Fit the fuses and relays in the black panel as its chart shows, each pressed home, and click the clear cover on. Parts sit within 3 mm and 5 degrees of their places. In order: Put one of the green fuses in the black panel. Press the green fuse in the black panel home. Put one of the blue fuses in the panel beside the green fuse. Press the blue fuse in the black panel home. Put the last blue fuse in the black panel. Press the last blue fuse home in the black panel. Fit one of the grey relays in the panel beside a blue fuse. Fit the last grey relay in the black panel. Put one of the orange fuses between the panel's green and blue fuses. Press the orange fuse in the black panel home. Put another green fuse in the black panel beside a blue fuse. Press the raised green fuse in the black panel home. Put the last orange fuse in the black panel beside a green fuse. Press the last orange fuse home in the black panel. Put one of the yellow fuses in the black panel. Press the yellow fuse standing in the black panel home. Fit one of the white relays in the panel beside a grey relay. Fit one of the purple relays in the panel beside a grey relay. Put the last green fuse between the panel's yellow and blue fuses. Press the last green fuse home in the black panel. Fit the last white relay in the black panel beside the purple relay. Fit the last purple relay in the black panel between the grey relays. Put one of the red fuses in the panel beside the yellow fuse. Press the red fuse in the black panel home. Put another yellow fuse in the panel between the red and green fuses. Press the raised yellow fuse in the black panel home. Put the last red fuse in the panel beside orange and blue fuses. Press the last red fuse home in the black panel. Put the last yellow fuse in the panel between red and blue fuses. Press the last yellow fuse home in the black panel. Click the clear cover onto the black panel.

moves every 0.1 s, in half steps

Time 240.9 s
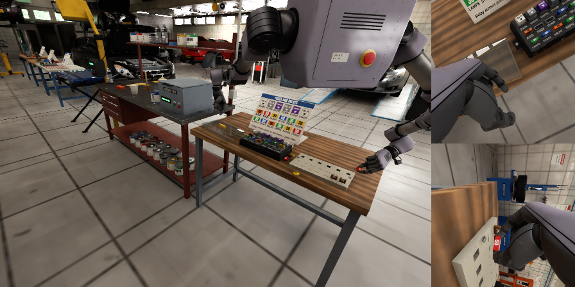C527 R690638465429563532458499409012t514528624i522566626m505545563r488543556l472540551e712542428 L505603563472582449443444440024t515480624i523427625m505456574r489460566l473462559e525535500

R495458580519434472500t504523493i498478492
R492460577523438469500t505525491i498476490
R491458579528440464500t505527490i498473489
R490460577531444459500i498474489
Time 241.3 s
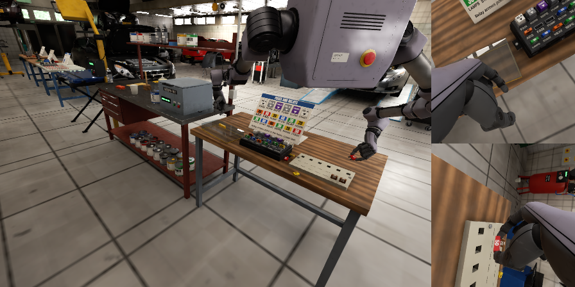C527 R689629482436577510509520402011t513529624i522566626m505545563r488543556l472540551e714542434 L505603563472582449443444440024t515480624i523427625m505456574r489460566l473462559e525535500

R489464571533452457500
R489466569536458454500t506524491i498475490
R490468563536464454500
R488474555533472459500t507522492i498477491
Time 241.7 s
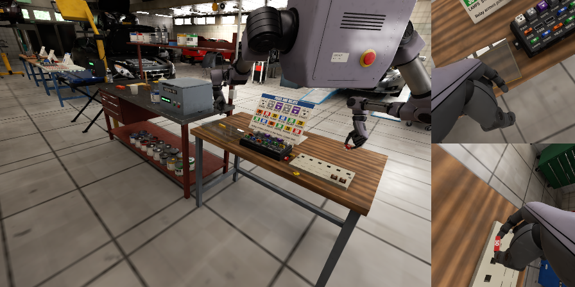C527 R688621498462591514549533419011t512529624i522566626m505545562r488543556l472540551e704552432 L505603563472582449443444440024t515480624i523427625m505456574r489460566l473462559e525535500

R489478549529480462500t506521493i498478492
R490482545529484462500t506521493
R490484543531488459500
R490486543531490458500
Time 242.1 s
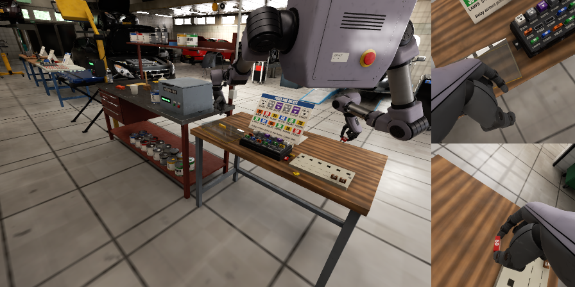C527 R687616509486593533568533435011t514529624i522566626m505545562r488543556l472540551e681568429 L505603563472582449443444440024t515480624i523427625m505456574r489460566l473462559e525535500

R490488545532494455500
R489488547534496455500
R487496539527498462500
R491504528521500472500
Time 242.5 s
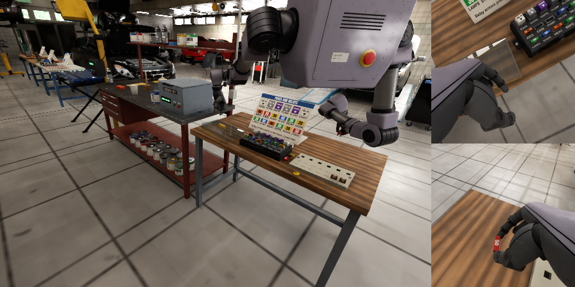C527 R686612520512584553579524444011t514529624i522566626m505545562r488543556l472540551e659576429 L505603563472582449443444440024t515480624i523427625m505456574r489460566l473462559e525535500

R496506513511500486500
R498506502503500495500
Rt505518495i498482494l500501500
R498502500t505512497i499488496
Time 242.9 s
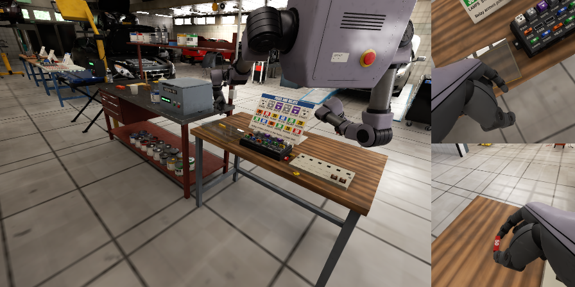C527 R686612522518580557581521445012t514529624i522566626m505545562r488543556l472540551e655576428 L505603563472582449443444440024t515480624i523427625m505456574r489460566l473462559e525535500

R498502500500500500500t504510498i499490498
B501504498
Rt502512497i499489497 B503512495
B505521492
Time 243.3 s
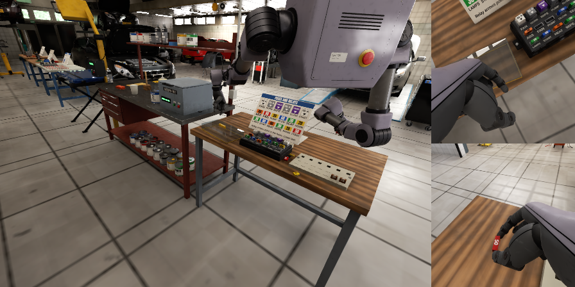C527 R685613522519580557580521444013t516528624i522567626m505545562r488543556l472541551e652576428 L504603564472582449443444441024t515480624i523427625m505456574r489460566l473462559e523535501

Rt501511497i499489497 B507530489
Ri499490497 B509537486
B511545482
B512551480
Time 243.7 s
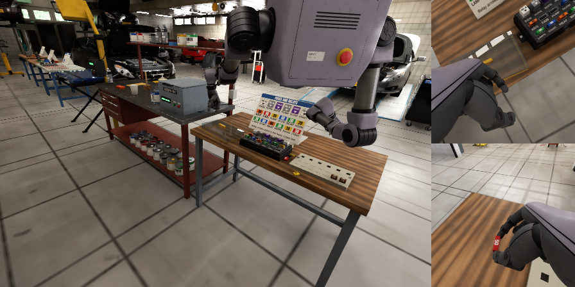C527 R672613519521580556578521441012t515528624i522567626m505545562r488543556l472541551e636576427 L494603569470582451440444443024t515480624i523427625m505456574r489460566l473462559e511535506

Ri499489497 B513556478
Rt503512497i499488497 B514561477
R500500500 B516564475
B517565474
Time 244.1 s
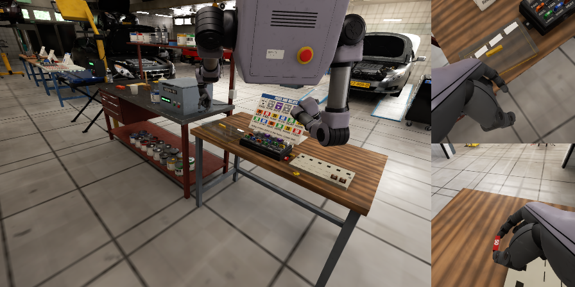C527 R652613516525580554574521436012t515528624i522567626m505545562r488543556l472541551e609576427 L477603578466582453436443448024t515480624i523427625m505456574r489460566l473462559e489535514

Rt502512497i499488496 B517566474
B516567474
B516565475
B515562476
